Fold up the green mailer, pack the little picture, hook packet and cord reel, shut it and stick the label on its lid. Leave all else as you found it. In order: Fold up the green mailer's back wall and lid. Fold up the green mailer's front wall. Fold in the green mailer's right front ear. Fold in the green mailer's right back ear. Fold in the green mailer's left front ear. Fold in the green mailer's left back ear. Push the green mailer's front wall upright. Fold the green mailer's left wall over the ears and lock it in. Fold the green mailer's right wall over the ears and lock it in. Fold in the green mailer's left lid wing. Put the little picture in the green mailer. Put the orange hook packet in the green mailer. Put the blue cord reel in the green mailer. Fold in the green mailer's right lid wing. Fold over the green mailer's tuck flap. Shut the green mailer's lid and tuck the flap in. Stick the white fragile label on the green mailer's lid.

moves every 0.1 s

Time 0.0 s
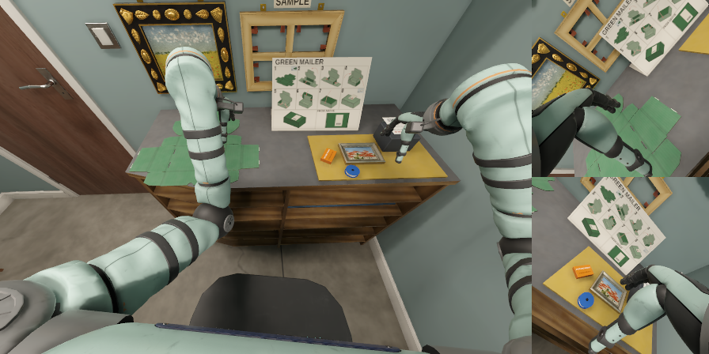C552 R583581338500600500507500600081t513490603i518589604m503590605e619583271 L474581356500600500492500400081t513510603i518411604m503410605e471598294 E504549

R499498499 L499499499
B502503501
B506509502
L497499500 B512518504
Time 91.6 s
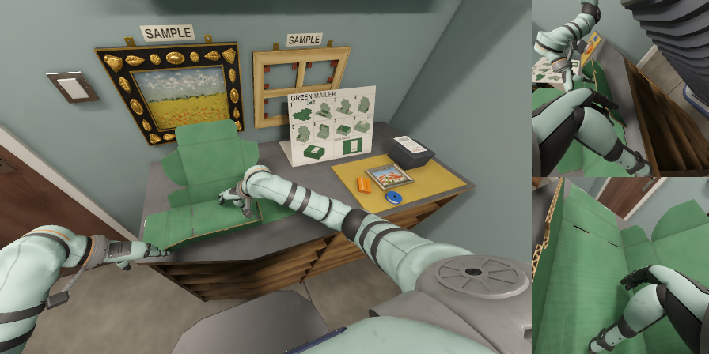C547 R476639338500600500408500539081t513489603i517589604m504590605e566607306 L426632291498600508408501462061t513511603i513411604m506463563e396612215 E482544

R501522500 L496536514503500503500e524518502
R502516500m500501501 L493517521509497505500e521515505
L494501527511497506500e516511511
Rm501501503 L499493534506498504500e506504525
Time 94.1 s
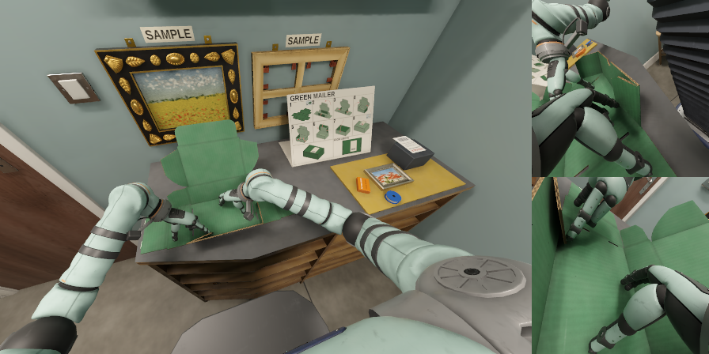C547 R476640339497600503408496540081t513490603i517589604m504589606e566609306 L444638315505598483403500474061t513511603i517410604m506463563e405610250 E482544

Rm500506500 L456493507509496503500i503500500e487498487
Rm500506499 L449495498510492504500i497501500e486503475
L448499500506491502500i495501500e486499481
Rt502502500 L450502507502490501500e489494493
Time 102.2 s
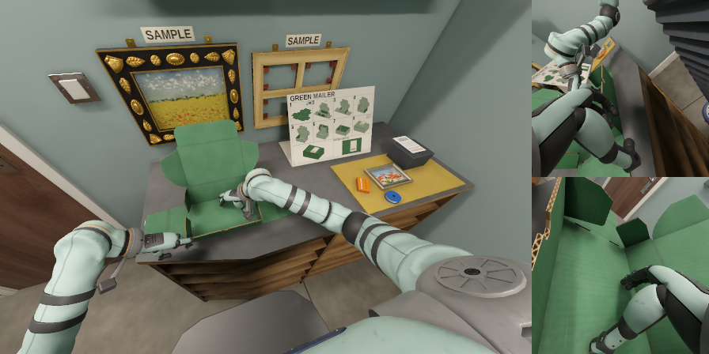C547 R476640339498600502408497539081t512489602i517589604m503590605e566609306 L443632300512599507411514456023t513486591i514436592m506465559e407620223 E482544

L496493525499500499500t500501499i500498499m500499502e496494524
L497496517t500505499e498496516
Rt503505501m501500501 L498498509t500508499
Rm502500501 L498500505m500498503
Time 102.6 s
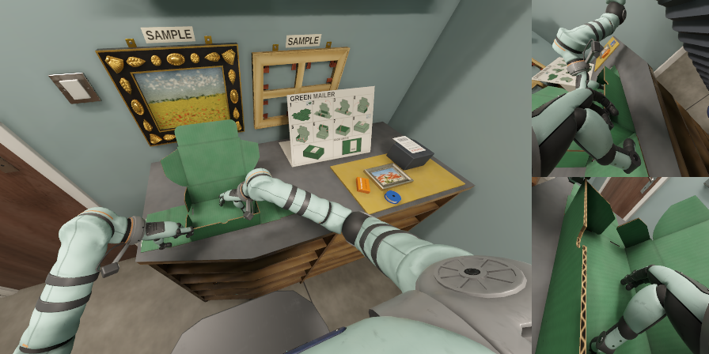C547 R476640340498600502408497540081t512490602i517589604m502591605e566609306 L442630305513599507411514456025t513487591i513434591m505465561e406618230 E482544

Rm503499501 L497503494m500498503
L491504485m500498503
Rt503504501 L469505486m500498502e488496480
L451503493m500500501e483490485
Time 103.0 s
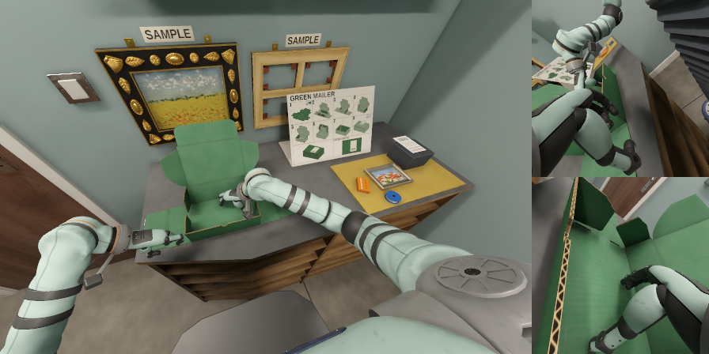C547 R476640339498600502408498540081t513490602i517589604m503591605e565609306 L433631299512599507411514456028t513489590i513433591m505462564e403618223 E482544

Rm502498502 L463502498m500501499
hold
Rt502505501
hold
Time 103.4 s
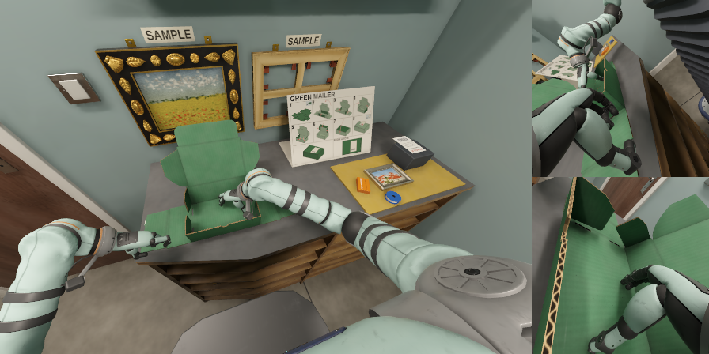C547 R476640340498600502408497540081t513490602i517589604m504590605e566609306 L427632299513599506411514456028t513489590i513433591m505464563e400616221 E482544

hold
hold
Rm502498502
hold
hold
Rt501505501m501497503
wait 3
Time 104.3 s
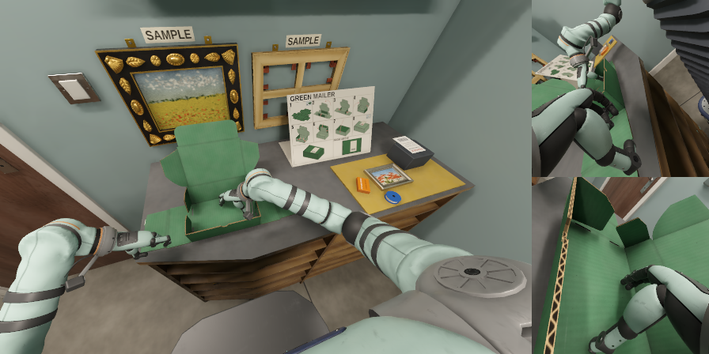C547 R476640340498600502408497540081t513490602i517589604m503590605e566609306 L427632299512599506411514456028t513489590i513433591m505464563e400616221 E482544

Rm502497502
hold
hold
hold
Rm502496502
hold
hold
hold
hold
hold
hold
hold
hold
hold
hold
Rt502505501m503495502
hold
hold
hold
Rm502495502
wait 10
Rm502494503
hold
hold
hold
hold
hold
hold
hold
hold
Rm501494503
hold
hold
hold
hold
R501513500t501505501i501499501m502494502 L499496501i500499500
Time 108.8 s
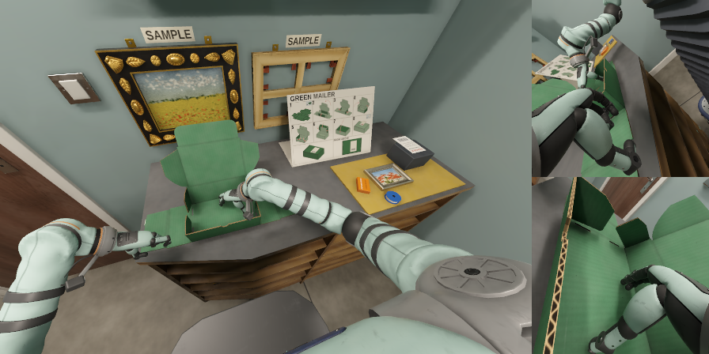C547 R476640340498600502408497540081t513489602i517589604m503590605e566609306 L427632299512599506411514456028t513489590i513433591m505464563e400616221 E482544

R501501500t500515503i501489501m501492500 L499476500503502501500t500505504i499494505
R501487500498499497500t500519503i500483502m500487500 L500456501506503501500t500508507i500493507e482485507
R500475499500493497500t499517502 L502455512507504501500i500493507e485485520
R501469498503487497500t499511500i500489500m499490500 L504463526508504502500i500496504e493488533
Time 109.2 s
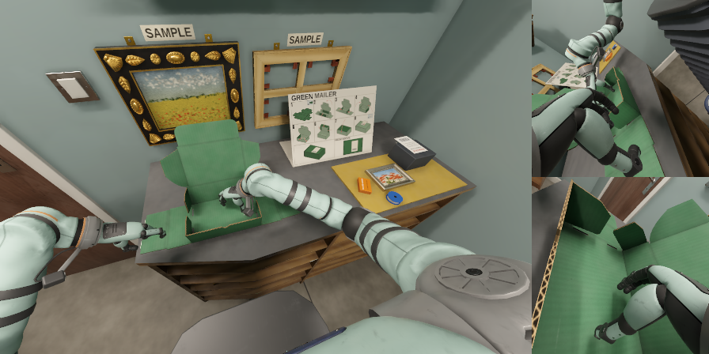C547 R477634338500600502407500536059t513506605i518575606m504579605e567606307 L428617300511599513409515461038t513495596i513426598m505464563e395610224 E482544

R502469498505485496500t500507500i500490500m500488500 L506477540508503502500t500502502e504493542
R502470498505485496500t500505500i500490500m500488500 L506489550508503502500e514497546
R504472501505484496500t500506500i500495500m500488500 L503496554508504502500
R507474503505484497500t500501500i500495500m500495500 L500497551508503502500
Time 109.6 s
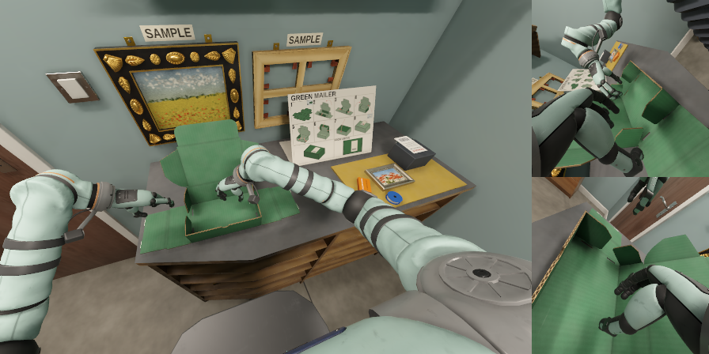C547 R477622339505599510401503513039t513513605i518564606m503566606e566597315 L429611321509597523407517468041t513497598i513424600m505464563e398607243 E482544

R512480507505485497500t500502500m500495500 L500498531
R518487511505485497500i500498500m500499500 L501499509503500501500
R522493513505484496500t500508498i500495499m500496499
R523497514505485496500t500502500i500499500m500499500
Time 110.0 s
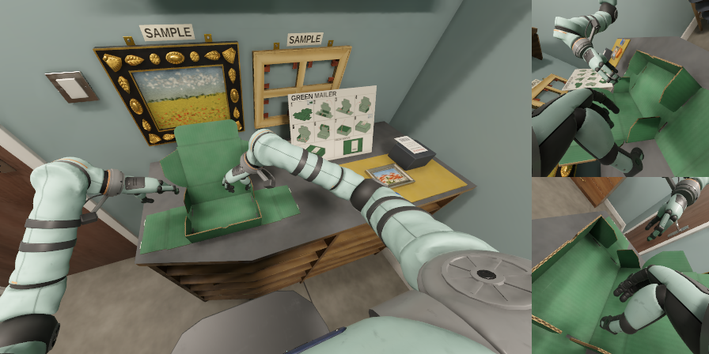C547 R484616343506598520401508489033t513516605i518561606m503562605e571591318 L429611329508596528406517470041t513497598i513424600m505464563e401606249 E482544

R523501515504488497500t500502500 L500499499500500500500
R521507515503490498500i500502500e509502497
R515515510e505509494
R507520504t500503500i500498500m500497500e501512492
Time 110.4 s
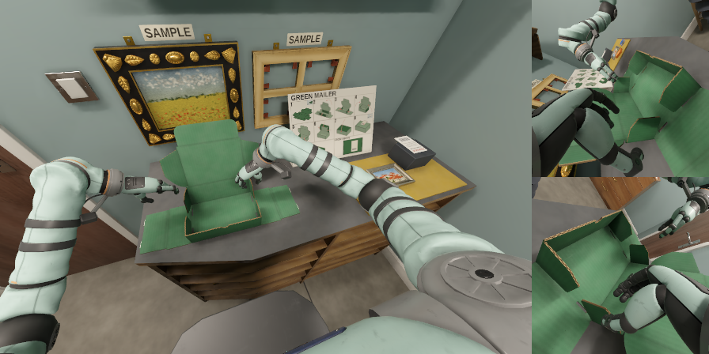C547 R493619350505597525404512475031t513518605i518561605m503561605e575591317 L429611329509596528406517470041t513497598i513424600m505464563e401606249 E482544

R503517500500500499500t500505499i500496499m500498499
R501511499t500503500i500498500m500498500
R500512499t500502500i500498500m500497500
R500514499t500505499i500498500m500498500
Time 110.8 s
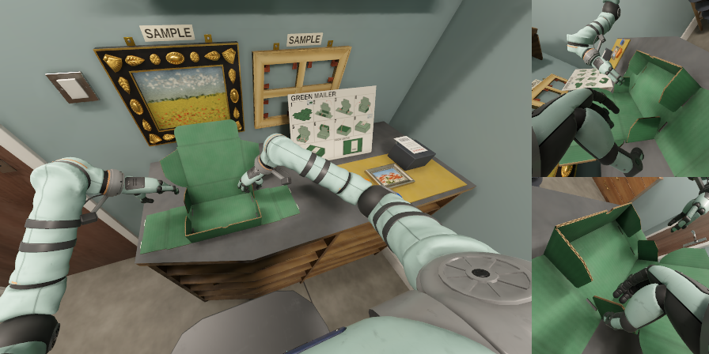C547 R493626350506597525404513475025t513521605i518558605m503559605e575595315 L429611330509596528406517470041t513497598i513424600m505464563e401606249 E482544

R500511499t500502500i500499500m500498500
R500505499t500504500i500496500m500495500
R501501499t500503500i500496500
Rt500504500i500496500m500495500
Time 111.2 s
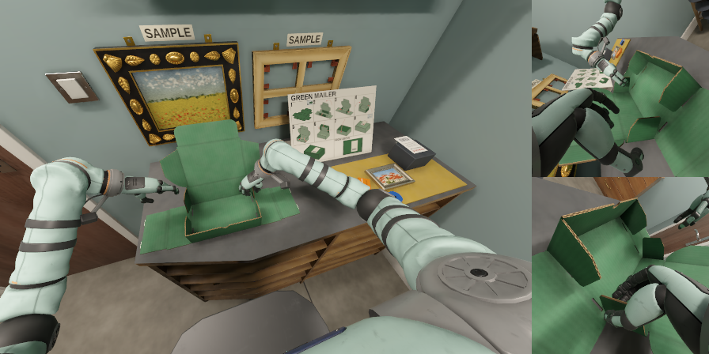C547 R493630350506597525404513475017t513525604i518554605m503554605e575596313 L429611329509596528406517470041t513497598i513424600m505464563e401606249 E482544

Rt500504500i500496500m500495500
Rt500504500i500496500m500495500
Rt500504500i500496500m500495500
Rt500504500i500495500m500495500
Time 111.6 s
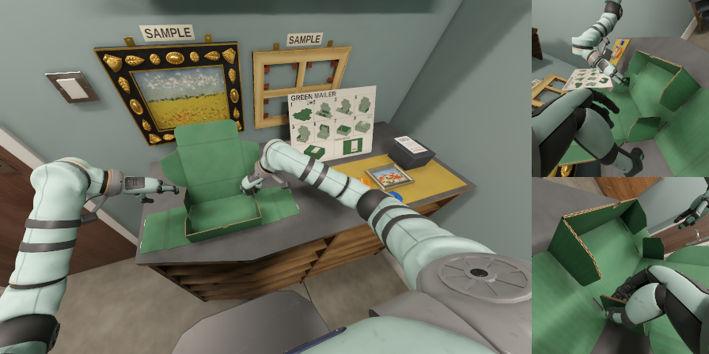C547 R493630350506597525404513475007t513529604i518550605m503549605e575596313 L429611330509596528406517470041t513497598i513424600m505464563e401606249 E482544

Rt500504500i500495500m500495500
R500499498502500501500t500504500i500495500m500494500
R501502495509500503500t499500500i500495500m500499500
R503505491517500505500t500505498i500497499m500498498
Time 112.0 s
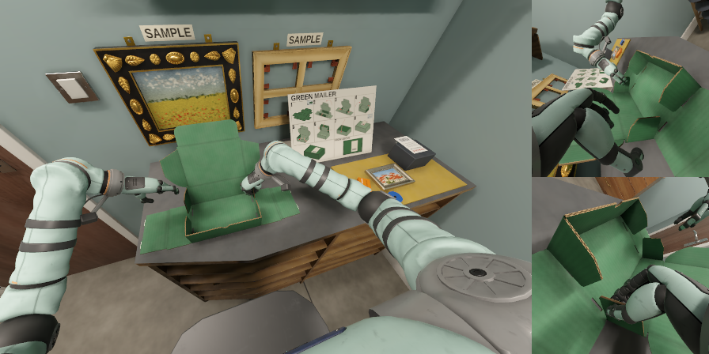C547 R493630350504595530404512476001t513531605i518545606m503545606e577598312 L429611329509596528406517470041t513497598i513424600m505464563e401606249 E482544

R504507489521500506500t501513495i500494497m500496497
R503509489522500506500t503520491i499491494m501494496
R502511490521500506500t503519492e511527466
R502512491520500506500i499490496m501493497
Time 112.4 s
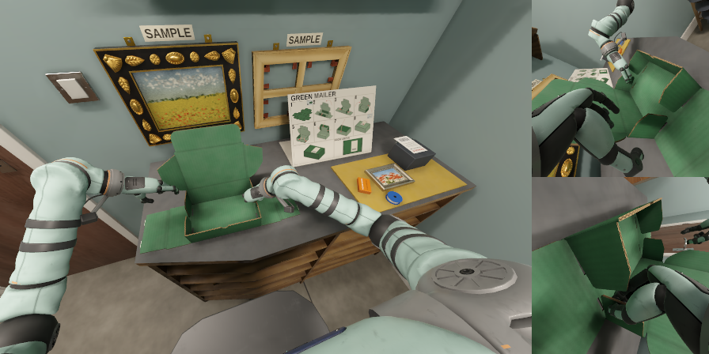C547 R494634347496581559403510480000t513534604i517544604m504545605e583608299 L429611330509596528406517470041t513497598i513424600m505464563e401606249 E482544

R502513492514500504500t502517493
R502514494i500489496 L497499502
R501513497501500500500 L481499516
R501514499 L467499530e500483524
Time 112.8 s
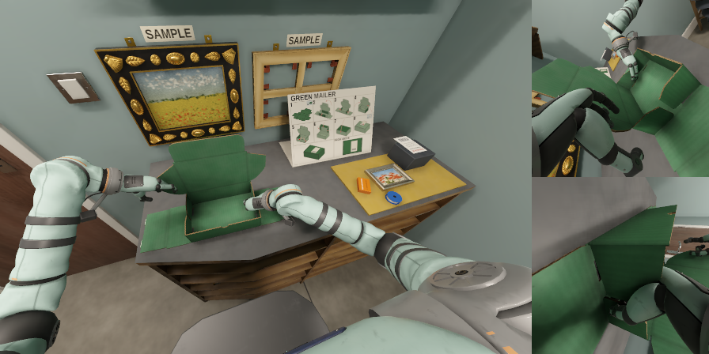C547 R494638345493572569402509481000t509533604i519544605m504544605e585613292 L425611333509596528406517470041t513497598i513424600m505464563e400604252 E482544

R501513500 L470502535e505482529
L482505533
L493503520
L501499504
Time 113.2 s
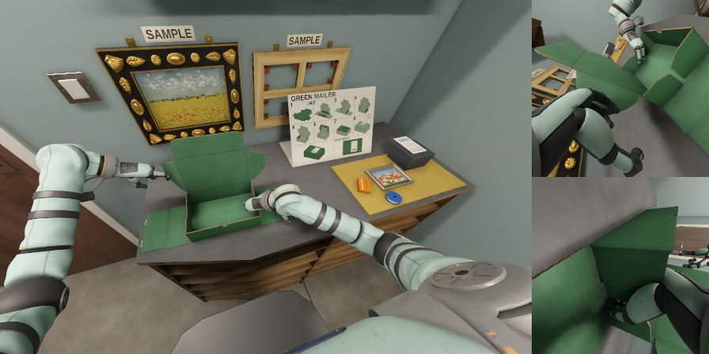C547 R494639345494574567402509481000t509532604i519542604m504542604e585613293 L416613345509596528406518470041t513497598i513424600m505464563e402598262 E482544

L512493482
L519492462499499500500t499498497i499501496
L508503452493495498500t500495494i500504494
L493517451487490497500i500504494e485515458
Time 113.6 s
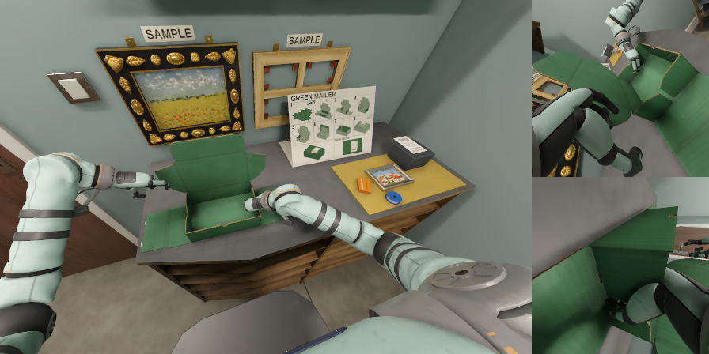C547 R494639345493574567402509481000t509532604i519542604m504542604e584613293 L420612332508597525407517466037t513495596i513426597m505464563e398603251 E482544

L481532456484488496500t500496495i500504495e490513459
L477539464484489496500t500496497i500504497e494510465
L486525479490493498500t500496498i500502500m500500499
L496508493t500498499i500501499
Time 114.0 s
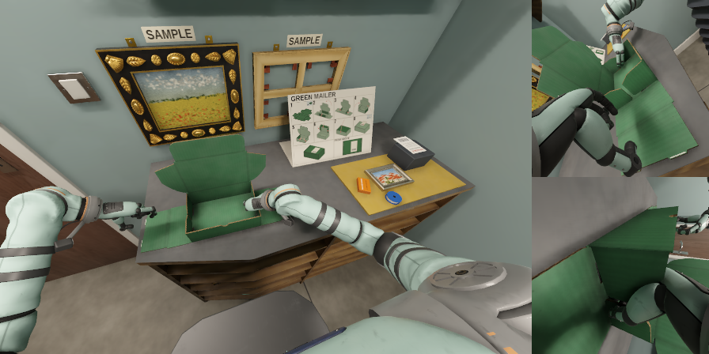C547 R494639346494574567402509481000t509532604i519542604m504542604e585613293 L413626316511599507415513449030t513490591i513431592m505464563e396608237 E482544

Lt500496499i501504499
Lt500493499i501508497m500500498
Lt500499500i500501500m500500501
Lt500502500i500498500m500500501
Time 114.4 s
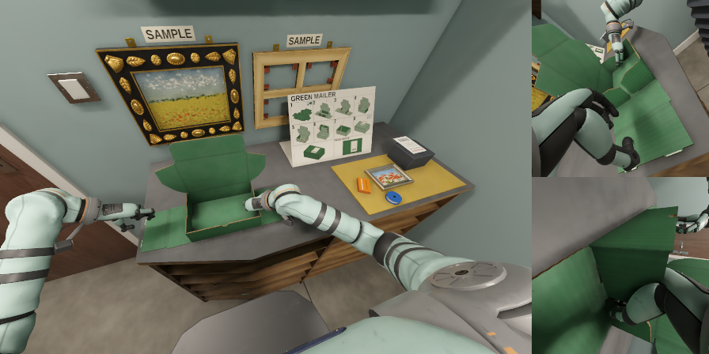C547 R494639345494574567402509481000t509532604i519542604m504542604e584613293 L412626316511599506415512449022t513485590i514437590m505464561e395608236 E482544

L502497500i499496501
L503497499t500503500
L503497499
hold
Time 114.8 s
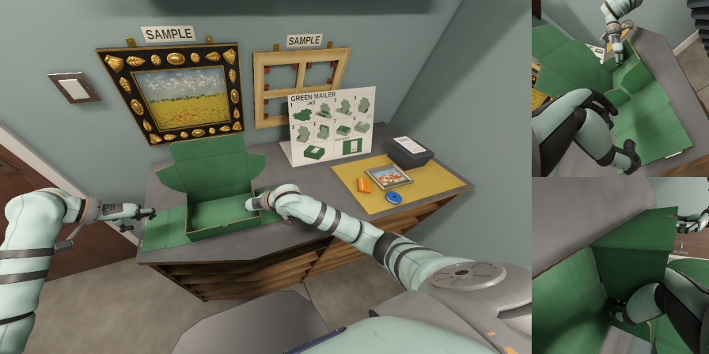C547 R494639345494574567402509481000t509532604i519542604m504542604e584613293 L413626316511599506415512449028t513489590i513433591m505464562e395608236 E482544

hold
L498511502
L495524503500501499500
L494529501
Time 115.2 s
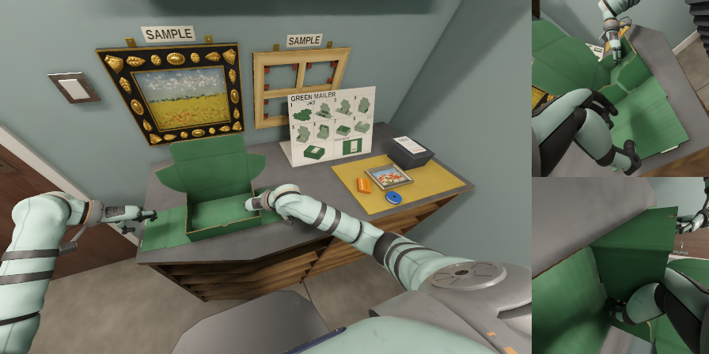C547 R494639345494574567402509481000t509532604i519542604m504542604e584613293 L411631316511599506415513450028t513489590i513433591m505464562e397610236 E482544

L496528500
L499522500501500500500
L502516500
L503510500e508506501
